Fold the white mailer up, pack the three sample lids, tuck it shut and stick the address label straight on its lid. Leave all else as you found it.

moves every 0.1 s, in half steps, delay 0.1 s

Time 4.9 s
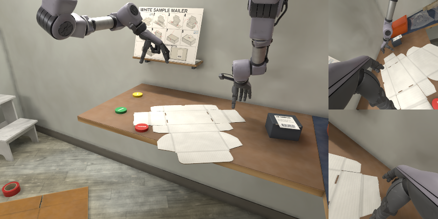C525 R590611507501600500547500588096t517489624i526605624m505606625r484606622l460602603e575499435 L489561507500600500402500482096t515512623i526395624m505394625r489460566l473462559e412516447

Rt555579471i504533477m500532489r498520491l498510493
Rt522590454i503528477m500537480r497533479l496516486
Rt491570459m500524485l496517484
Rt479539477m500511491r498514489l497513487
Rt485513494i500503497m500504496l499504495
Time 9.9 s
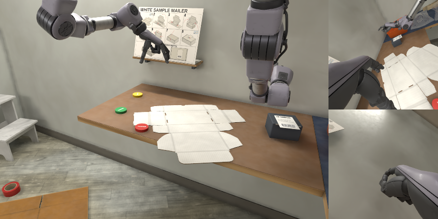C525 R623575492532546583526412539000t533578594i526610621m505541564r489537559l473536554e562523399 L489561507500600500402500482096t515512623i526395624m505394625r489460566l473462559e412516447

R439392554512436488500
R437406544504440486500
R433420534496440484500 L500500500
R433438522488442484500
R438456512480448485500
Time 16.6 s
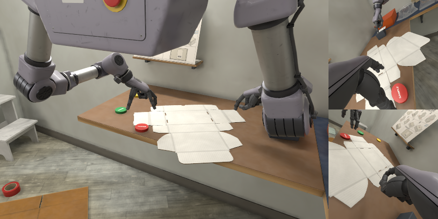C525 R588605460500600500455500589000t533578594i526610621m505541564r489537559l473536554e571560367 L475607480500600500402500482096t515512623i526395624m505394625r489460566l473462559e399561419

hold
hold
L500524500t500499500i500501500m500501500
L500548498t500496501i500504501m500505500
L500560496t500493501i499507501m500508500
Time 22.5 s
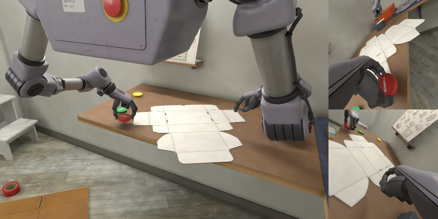C525 R588606459500600500455500589000t533578594i526610621m505541564r489537559l473536554e572564367 L454624490500600500402500482055t515490624i524419625m505420625r488457555l472460551e390559423

L407502548
L407502548
L413504546
L431514536
L453526525
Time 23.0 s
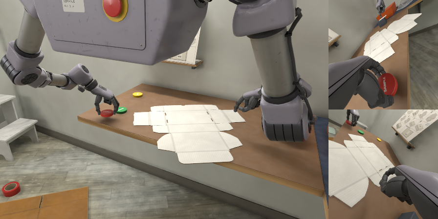C525 R588606460500600500455499589000t533578594i526610621m505541564r489537559l473536554e572564367 L428625504501600500402500482055t515490624i524419625m505420625r488457555l472460551e384551431

L476534513
L494532502
L500520498
L500508500
hold
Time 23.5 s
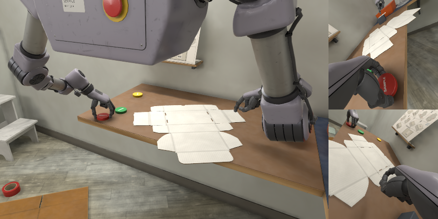C525 R588606459500600500455500589000t533578594i526610621m505541564r489537559l473536554e572564367 L424631506500600500402500482055t515490624i524419625m505420625r488457555l472460551e387553434

hold
Lt501484498i499508499m500508498
Lt500495500i500503500m500503500
Lt500501500i500499500m500499500
hold
Li500499500m500499500
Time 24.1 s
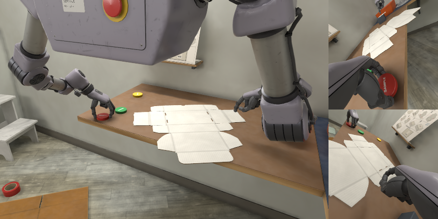C525 R588606460500600500455500589000t533578594i526610621m505541564r489537559l473536554e572564367 L424631506500600500402500482058t515492624i524418625m505419625r488457555l472460551e387553434

Lt500501500i500499500m500499500
Lt500503500i500497500m500497500
Lt500506500i501493500m500492500r500501503l500501502
Lt500508500i501491500m500490500r500501505l501502505
Lt500507500i501491500m500490500r500501505l501502506
Lr500501505l500501505
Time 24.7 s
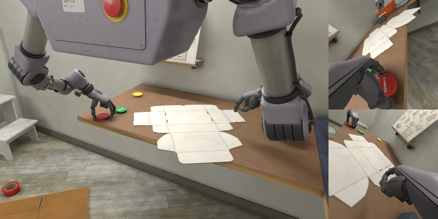C525 R588606460500600500455500589000t533578594i526610621m505541564r489537559l473536554e572564367 L424631506500600500402500482071t515497625i524411626m505411626r488458558l473461553e387553434

Lr500501505l500500504
Lr500501505
hold
L500496500
L502468502
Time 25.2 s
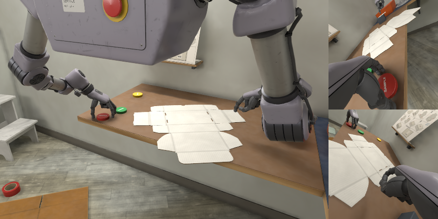C525 R588606460500600500455500589000t533578594i526610621m505541564r489537559l473536554e572564367 L424631506500600500402500482081t515502624i525406625m505406625r489460565l473462559e387553434

L508438506
L535438525
L565456544
L589472558500498498500
L594478562
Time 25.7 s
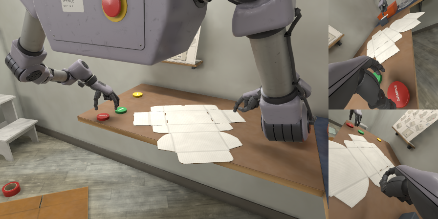C525 R588606459500600500455500589000t533578594i526610621m505541564r489537559l473536554e572564367 L430620511500600500402500482081t515502624i525406625m505406625r489460566l473462559e387551437

L590480562500498500500
L592480564
L592480564500498500500
L585482558
L557488537
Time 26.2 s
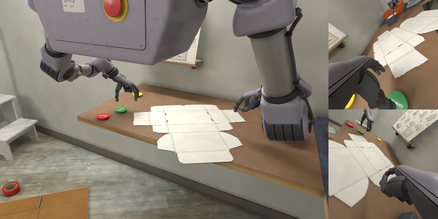C525 R588606460500600500455500589000t533578594i526610621m505541564r489537559l473536554e572564367 L452616525500600500402500481081t515502624i525406625m505406625r489460566l473462559e407554451

R500500500
L500500500
hold
Lt500499500i500499500
Lt517492501i501491498m500496500r500501502
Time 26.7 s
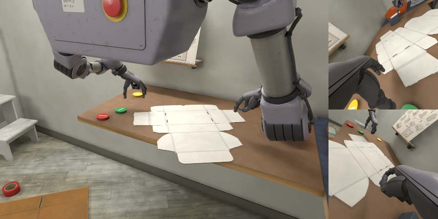C525 R588606459500600500455500589000t533578594i526610621m505541564r489537559l473536554e572564367 L461614531500600500402500480081t515502624i525406625m505406625r489460566l473462559e414553456

Lt545465495i503475491m500486499r500501516l500501506
Lt557438478i504464482m500464494r499475548l499493528
Lt538420459i504464478m500455485r494423547l492457544
Lt500425455i503478484m500459479r492402519l484421524
Li501490491m500480486r493422489l485428502
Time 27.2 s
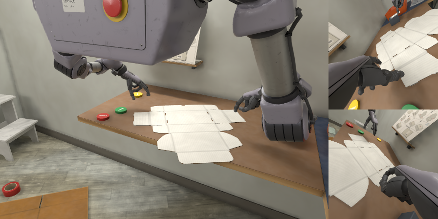C525 R588606460500600500455500589000t533578594i526610621m505541564r489537559l473536554e572564367 L461614531500600500402500480060t575446606i529370610m505372621r488438613l472455588e414553456

Lt482478487i501495495m500491492
Lt490495499i500501500m500505504r499490492
Lt494506509i499511510m500551521r502521513l501502502
Lt490514515i498517514m500598500r507576512l509541514
Lt481519516i497522516m500597459r509601474l516576493
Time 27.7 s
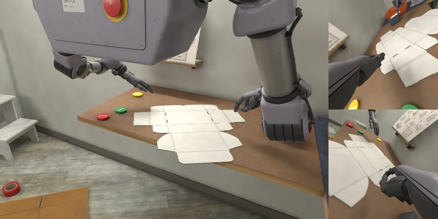C525 R588606460500600500455500589000t533578594i526610621m505541564r489537559l473536554e572564367 L461614531500600500402500480026t557399577i530361601m505354609r480360603l457384591e414553456

Lt481516510m500560442r506576441l514572461
Lt485510504
Lt493505501i499508504m500502486
Lt497503501m500500493r500499493
R500506500 L500506500t498502501m500499495r500499498l500499495
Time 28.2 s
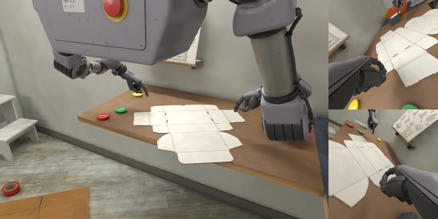C525 R588606460500600500455500589000t533578594i526610621m505541564r489537559l473536554e572564367 L461614531500600500402500480000t534420594i527385620m505461569r489463561l473465560e414553456

R502542500 L500536500
R502580500 L500566500
R502602498 L500576500
R502596500 L500564500l500500499
R500578500 L500550502
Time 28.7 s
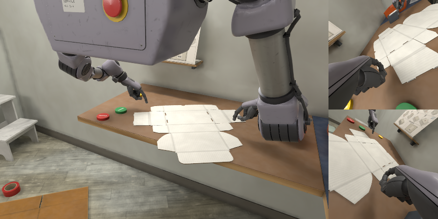C525 R589619459499600500455500589000t533578594i526610621m505541564r489537559l473536554e570564368 L461624531501600500402500480000t532422594i526390622m505460564r489462558l473464555e419553457

R500552500500502498500 L500536500
R502538498 L500526502
R500530500 L500524500
R500518500 L500514500i500499499
R500510500
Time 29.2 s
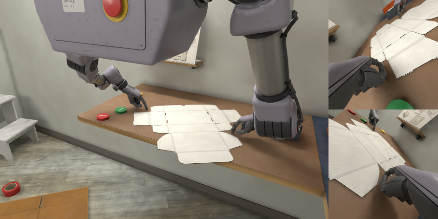C525 R589633459500600500456500590000t533578594i526610621m505541564r489537559l473536554e568564372 L461633531501600500402501480000t532422594i527389621m505460564r489462558l473464554e424551461

hold
L500508498i500502501
Ri500499501
hold
R496506498496500498500 L502506496i500503501
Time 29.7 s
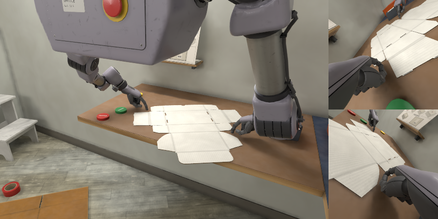C525 R589634460499600502456498590000t533578594i527611621m505541564r489537559l473536554e568564372 L461634532502600500402502481000t532422594i527388621m505460564r489462558l473464554e425550461

R482504502 L510504490
R466500507496498498500 L518500484
R458500507496496498500 L519500478500502504500
R460498505 L519500480
R468498505 L516500484
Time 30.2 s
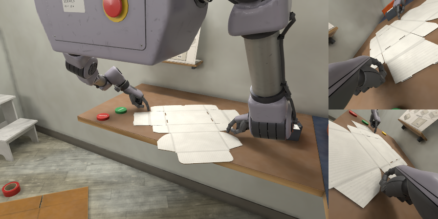C525 R583633461500600501454499589000t533578594i526610622m505541564r489537559l473536554e565565372 L464633529501600501402501481000t532422594i526391621m505460564r489462558l473464554e424553458

R476500501498496500500 L516500490
R490500482500492500500 L530500499498496502500
R501502464500488500500 L548500509498490502500
R505502442500484500500 L566502514500486500500
R498500432498478500500 L574504514500484500500i500497499
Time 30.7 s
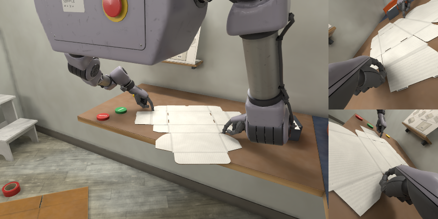C525 R579633457500600501449499586000t533578594i526610622m505541564r489537559l473536554e563567369 L472633529500600500403500477000t532422594i526393622m505460564r489462558l473464554e426555456

R484502424498474500500i500501499 L576502510500486500500
R476502425498472500500 L574502506500490502500i500496499
R464502427500476500500 L564502500
R458502435500482500500 L550502495i500496499
R455502443 L538502491
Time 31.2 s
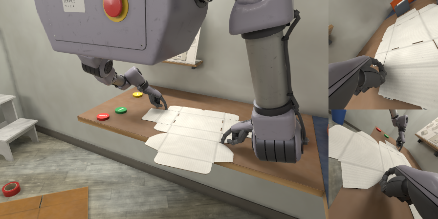C525 R574633439500600501432500574000t533578594i526609621m505541564r489537559l473536554e562569355 L490633531500600500405500468000t532422594i526390622m505460564r489462558l473464554e438553459

R463498453i500501500 L526498491
R487482464 L514482502
R511468474 L502468512i500499499
R518472486 L496472516i500501500
hold
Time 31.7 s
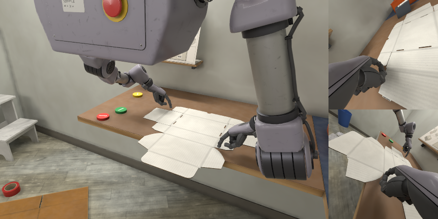C525 R569630429500600500430500572000t533578594i526610621m505541564r489537559l473536554e560570342 L494630530500600500405500469000t532422594i527388621m505460564r489462558l473464554e440553459

Li500502501
hold
R502500502500498500500
hold
R500494500 L498488492500500498500
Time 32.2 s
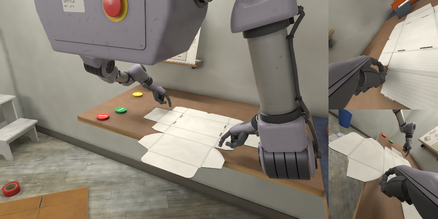C525 R570628429500600500430500571000t533578594i526610621m505541564r489537559l473536554e561569342 L494628531500600500405500469000t532422594i526390622m505460564r489462558l473464554e440553459

R500480500 L495468476
R494472500 L487466444500502496500
R482474502498498498500 L482484412502504494500
R466482503496498496500 L475504389502504492500
R454490505496496496500 L475512381502504492500
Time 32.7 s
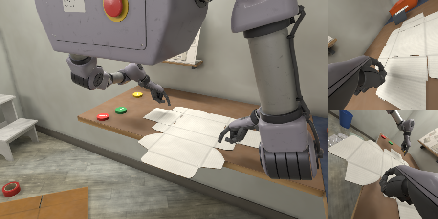C525 R568623429501600499429501571000t533578594i526610621m505541564r489537559l473536554e561569341 L491623519503600502405503470000t532422594i526390622m505460564r489462558l473464554e431561448

R450496507496494494500 L475510383500504490500
R450498507494494494500 L477510387500504490500
R448498509494494494500 L477510385500504490500
R450498507496494496500 L477510383500504492500
R448496507496494496500 L475510383502504492500
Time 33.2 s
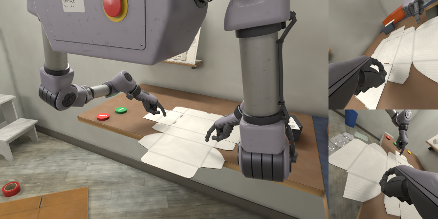C525 R556622431506600495426508567000t533578594i526610621m505541564r489537559l473536554e551572344 L486625489511599503404511473000t532422594i526390622m505460564r489462558l473464554e414569422

R450496507496496494500 L475510385502506490500
R448498507494496494500 L477510387502506490500
R450498507494494494500 L477510387500504492500
R450498507496494494500 L477510385500504492500
R450502505496494496500 L477510385502504492500
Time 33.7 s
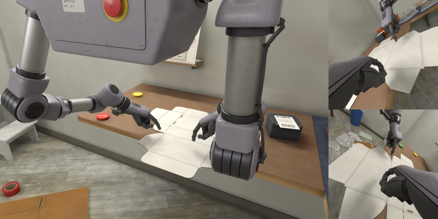C525 R543621433511599491424514563000t533578594i526610621m505541564r489537559l473536554e538574348 L480627460518598504404518477000t532422594i526390622m505460564r489462558l473464554e402567397

R460510505496496496500 L477510387502504490500
R474520505 L477510387502504490500
R488526502498498498500 L479510386502504492500
R496530500 L479510384502504492500
R500528500 L483512388500504492500
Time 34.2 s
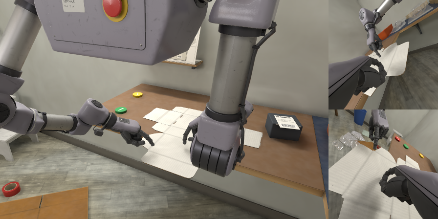C525 R536626433514598489422518560000t533578594i526610621m505541564r489537559l473536554e528574351 L474630431525597505405526481000t532422594i526390622m505460564r489462558l473464554e396558371

R500522502 L487518390502502490500
R500516500 L510530410502498490500
R500512500 L538546435502494488500
R502514498 L553558465502492490500
R500518498 L543568479502494492500
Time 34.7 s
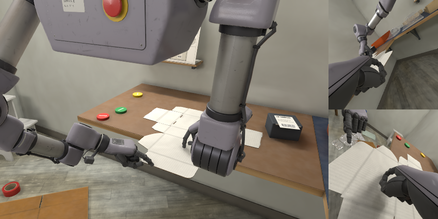C525 R535630434513599489422517561000t533578594i526610621m505541564r489537559l473536554e528574351 L475636409533594507408534480000t532422594i526390622m505460564r489462558l473464554e405550351

R500520498 L526548497502496496500
Ri500499501 L516510516
L511472526500500504500
L507446522498500508500
L509434524496498512500
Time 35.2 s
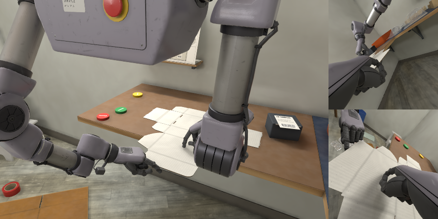C525 R536630434511599491422514561000t533578594i527612621m505541564r489537559l473536554e529574351 L483642409535593509409536478000t532422594i526394623m505460564r489462558l473464554e415554352

L513430528496498514500i500496498
Ri500497501 L519432540494498516500i501491497
R498516494i500496501 L523440547494498518500i501489496
L525450555494498520500i501489496
L521464559494498520500i501493497
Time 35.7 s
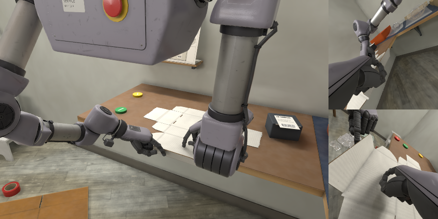C525 R536630435510599491422514561000t533578594i527612621m505541564r489537559l473536554e529574351 L486626417522597506405523477000t532422594i526392622m505460564r489462558l473464554e411553352

Ri500496502 L522474567492498520500i501493497
L522490569494498518500
Ri499494502 L520508570494496516500
L516526562496496516500
Ri499493502 L511528548496498512500i500498499
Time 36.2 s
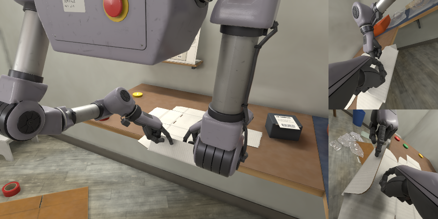C525 R536630435511599491422514561000t533578594i527613620m505541564r489537559l473536554e529574351 L492624432506600501403506477000t532422594i527386620m505460564r489462558l473464554e415563366

L505516524
L500506506500498504500i500501500
Ri499493503 L498502500i500502500
hold
hold
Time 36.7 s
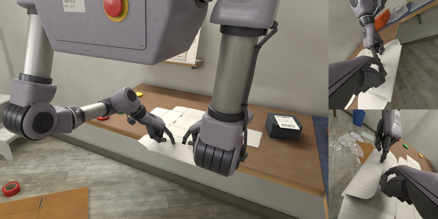C525 R536630435511599491422514561000t533578594i527612620m505541564r489537559l473536554e529574351 L493627437502600501403502476000t532422594i527385619m505460564r489462558l473464554e418567372

Ri499492503 L482474482502502494500i500502501
Ri499491503 L467446469502506490500i500503502
L454428483502510492500i500504502
R500512492 L452430515500512498500
R500492492i499491503 L457464559500518502500i500504502
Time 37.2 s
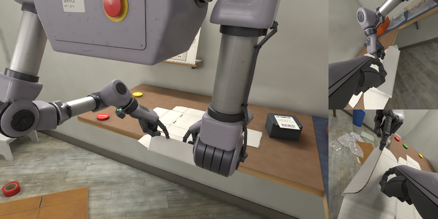C525 R535630435510599492422513561000t533578594i527612621m505541564r489537559l473536554e529574351 L488618433507600502402507480000t532422594i527388620m505460564r489462558l473464554e409564371

R508472490496500494500i499490504 L464502589498522504500i500502501
R548470485500504498500 L469526609498524506500i500501501
R588482480506508504500i500504499 L471528613500524506500i500499500
R611496471508510508500i501507497 L473528607500522504500
R615502469508510510500i501507497 L471530605500522504500
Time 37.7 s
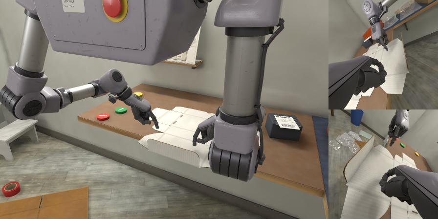C525 R546626431510599493424512564000t533578594i526605624m505541564r489537559l473536554e537574347 L478618458504600500400504500000t532422594i526390622m505460564r489462558l473464554e399566400

R617504471508510512500 L469534607500522506500
R611506473508510510500 L474536595502520506500
R593518476508510508500 L484544562502514504500
R562530484506506506500 L495548524
R524536497 L504546506
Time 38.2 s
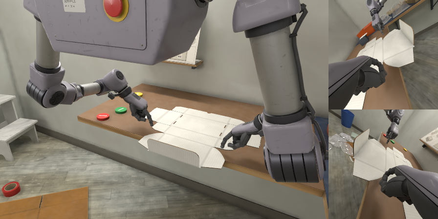C525 R573628425500600499430501571000t533578594i526610621m505541564r489537559l473536554e562568338 L472627479501600499401501516000t532422594i526390621m505460564r489462558l473464554e405567421

R494532512 L518534498
R475520527 L534518495
R469508531 L544508491
R471500529 L542502491
R474500519i500501500 L530500489
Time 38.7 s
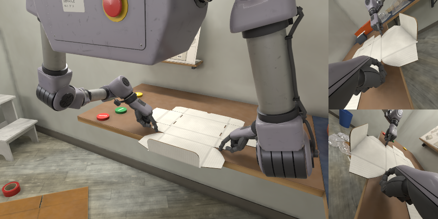C525 R570633429500600500430500571000t533578594i526610621m505541564r489537559l473536554e560569343 L479633478501600500401501516000t532422594i526390622m505460564r489462558l473464554e413569421

R474500493 L507500476
R475500465 L487502458
R469502441 L470504437i500500499
R466502431 L462502429i500500499
R464502429 L460502427
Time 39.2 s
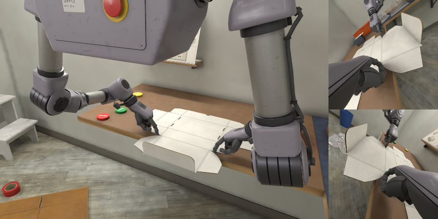C525 R563633423500600500430500571000t533578594i526610621m505541564r489537559l473536554e556570338 L478633469500600500401500516000t532422594i526390621m505460564r489462558l473464554e411570414

R464502433 L462502429i500501500
R469502441 L468500437i500500501
R475500451 L473496451
R489490466 L473476475
R504480482 L480456502500498500500
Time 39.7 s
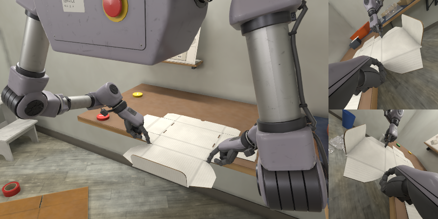C525 R556633409500600500430500571000t533578594i527611621m505541564r489537559l473536554e552567321 L470633454500600500401500516000t532422594i526390621m505460564r489462558l473464554e399567401

R512474494 L517462536500490500500
R510476494 L559482557500482500500
R500482492502496502500 L586496562498480498500
R484490496504492506500 L590498564500478498500
R470498503504488508500 L584498566500478500500
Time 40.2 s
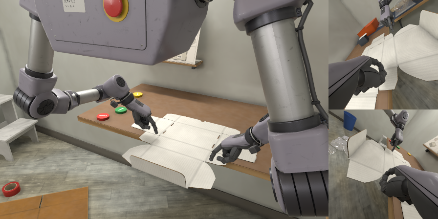C525 R556627405499600501429499570000t533578594i527611621m505541564r489537559l473536554e555564317 L479626464501600500400501505000t532422594i526390622m505460564r489462558l473464554e404568406

R464504505504488508500 L586498566500476500500
R466508505504488506500 L588498564502478498500
R464510505506486506500 L588498564502478498500
R464508505504486508500 L584500562502478498500
R462508505504488508500 L588498564502476498500
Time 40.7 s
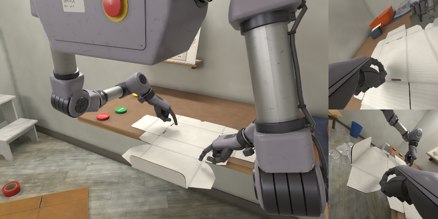C525 R548629406494600504422492562000t533578594i527611621m505541564r489537559l473536554e549566319 L499626478502600500401501487000t532422594i526390622m505460564r489462558l473464554e426573416

R466508505504488508500 L586498562502478500500
R464508503506488508500 L586498562502478500500
R464508505506486508500 L586500564502478498500
R464508505504486508500 L586500566502476498500
R464508505504488508500 L586500564502476498500
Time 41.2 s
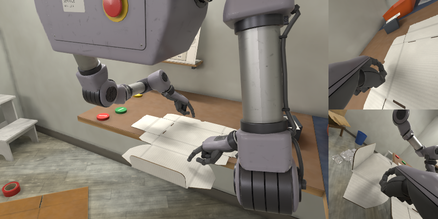C525 R537631408486599508416484551000t533578594i527611621m505541564r489537559l473536554e542569322 L523626496502600501406502465000t532422594i526390622m505460564r489462558l473464554e447570427

R468508505504490506500 L580498560502478498500
R478504503504492504500 L553498537
R492502500
L500502500
hold
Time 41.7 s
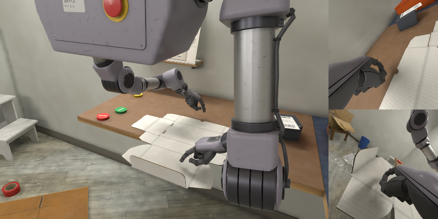C525 R532632409482598510413479545000t533578594i527611621m505541564r489537559l473536554e538570325 L537626506503600501411503455000t532422594i526390622m505460564r489462558l473464554e460562439

hold
hold
hold
L498502500
L498502500500498500500
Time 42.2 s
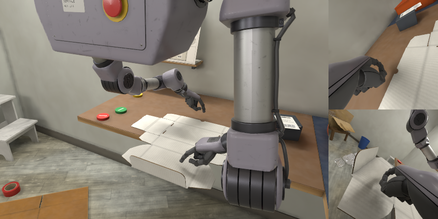C525 R532632409482598510413479545000t533578594i527611621m505541564r489537559l473536554e538570325 L537626506503600502411504455000t532422594i526390622m505460564r489462558l473464554e460562438

hold
hold
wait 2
Lt505498500i501494497m500501506r500501501
Lt515492497i502483490m500496533r501502519l500501506
Lt520484491i503477485m500455561r499478554l499494532
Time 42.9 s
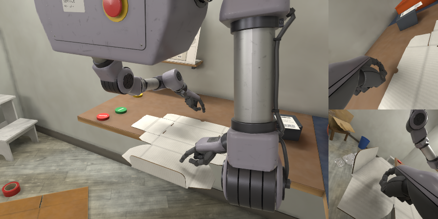C525 R532632409482598510413479545000t533578594i527611621m505541564r489537559l473536554e538570325 L537626506503600502411504454000t535421595i527387620m505461567r489463559l473464554e460562438

Lt518479484i503477483m500396540r494423556l492457550
Lt507481483m500392506r491391519l483419529
Lt504490487i501493493l484423503
Lt500496495i501495494m500483488r497469485l491456486
Lt502500498i500504502m500503502r500497496l497489492
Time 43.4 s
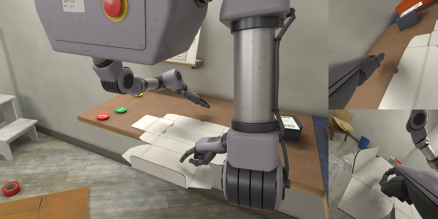C525 R532632409482598510413479545000t533578594i527611621m505541564r489537559l473536554e538570325 L537626506503600502411504454026t557397576i530361601m505351607r480360603l458388595e460562438

Lt504502501i497527512m500522512r501512507l500499498
Lt506505503i495548510m500543511r503530510l503514507
Li495548500m500553501r504548505l507534507
Lt503504503i497533494m500542492r504546496l508540500
Li499515495r502528493l506530495
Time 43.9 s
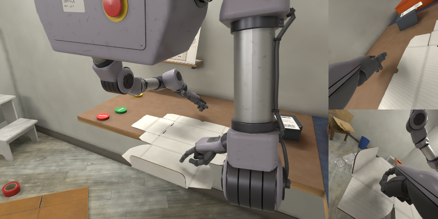C525 R532632409482598510413479545000t533578594i527611621m505541564r489537559l473536554e538570325 L537626506503600502411504454000t563402578i525410608m505403617r484402614l462407599e460562438

Lt501502501m500507496l503515495
Li500502499r500504498l501507498
Lr500502498l501504498
Rt504503500i501505497m500499505r500500501
Rt514509497i502514492m500505536r501497516l500498506
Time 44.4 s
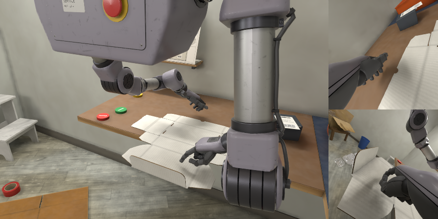C525 R532632409482598510413479545000t533578594i527611621m505541564r489537559l473536554e538570325 L537626506503600502411504454000t564404579i524419605m505416611r486421606l467431592e460562438

Rt520516491i503526482m500548561r499520552l500504530
Rt518521483i503525481m500599543r494574557l493540550
Rt510518483i502517485m500602508r491607524l484579531
Rt499512488i501509491m500570477r492589490l484577506
Rt497505495
